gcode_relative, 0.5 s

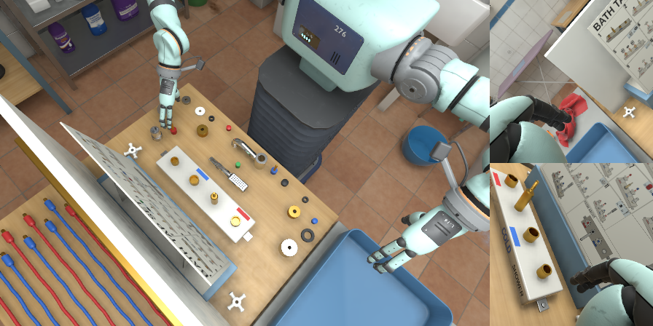R 441 -204 138, 3 0 -100, 85 53 3, 81, tips 13 -10 103, 20 89 104, 5 90 105. L 404 395 410, 0 0 -100, -100 0 0, 81, tips 13 10 103, 18 -89 104, 3 -90 105. Base. Camera 653 234 881, -32 -22 -92, -71 70 9

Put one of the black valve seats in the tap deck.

T1 G91 G1 X-3.1 Y-2.7 Z-2.5 A0.1 B0.9 C-1.1 S80.6
